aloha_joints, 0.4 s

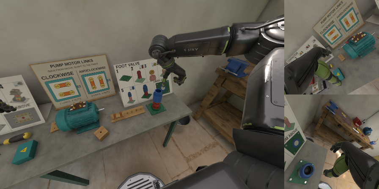R joints 131 41 -125 103 -84 109 -37, 445 -307 236, 0 -1 -100, -7 -100 1, 74, tips 15 2 124, 24 91 125, 7 91 125, -10 40 66, -22 39 59. L joints 4 100 18 121 89 -72 36, 406 371 260, 0 0 -100, -100 0 0, 96, tips 15 12 123, 21 -106 124, 4 -106 125, -13 -107 122, -28 -104 102. Torso joints 365. Base. Head -18 43. Camera 100 -25 540, 70 -23 -68, -31 -95 0
[0.062, 1.750, 0.308, 2.109, 1.557, -1.251, 0.621, 1.00, 0.015, 0.012, 0.123, 0.021, -0.106, 0.124, 0.004, -0.106, 0.125, -0.013, -0.107, 0.122, -0.028, -0.104, 0.102, 2.286, 0.707, -2.185, 1.802, -1.462, 1.900, -0.651, 0.78, 0.015, 0.002, 0.124, 0.024, 0.091, 0.125, 0.007, 0.091, 0.125, -0.010, 0.040, 0.066, -0.022, 0.039, 0.059, 0.365, 0.000, 0.000, 0.000, -0.318, 0.744]

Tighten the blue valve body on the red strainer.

[0.059, 1.752, 0.308, 2.106, 1.556, -1.249, 0.620, 1.00, 0.015, 0.012, 0.123, 0.021, -0.106, 0.124, 0.004, -0.106, 0.125, -0.013, -0.107, 0.122, -0.028, -0.104, 0.102, 2.385, 0.883, -2.204, 1.968, -1.550, 1.920, -0.776, 0.78, 0.015, 0.001, 0.124, 0.024, 0.091, 0.125, 0.007, 0.091, 0.125, -0.010, 0.040, 0.066, -0.021, 0.039, 0.059, 0.365, 0.000, 0.000, 0.000, -0.316, 0.744]
